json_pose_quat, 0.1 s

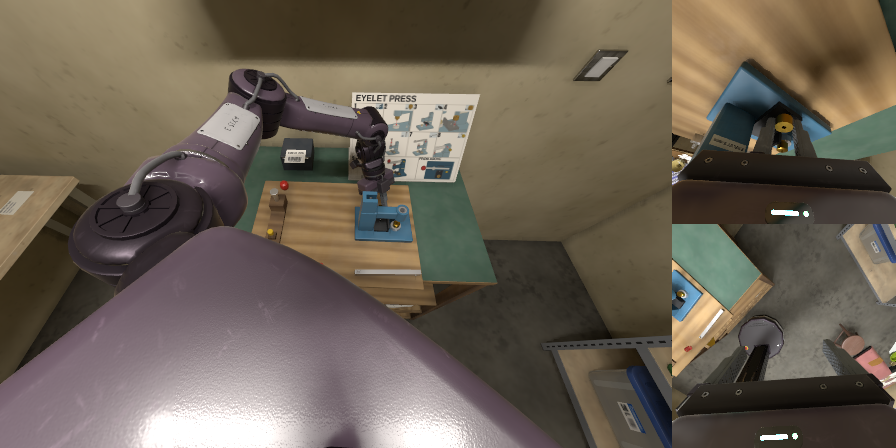R 415 -298 424, 0 0 -100, 0 -100 0, 110. L 536 208 59, -10 -43 -90, 97 -24 0, 25. Base. Head 40 59. Camera 107 43 685, 39 33 -86, 64 -77 0
{"right": {"position": [0.415, -0.298, 0.424], "rotation": [0.000, -1.000, 0.000, 0.001], "gripper": 0.110}, "left": {"position": [0.536, 0.208, 0.059], "rotation": [0.140, 0.768, 0.599, -0.176], "gripper": 0.025}, "base": [0.000, 0.000, 0.000], "head": [0.698, 1.037]}

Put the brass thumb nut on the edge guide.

{"right": {"position": [0.416, -0.298, 0.423]}, "left": {"position": [0.536, 0.208, 0.057], "rotation": [0.107, 0.850, 0.477, -0.194], "gripper": 0.020}}
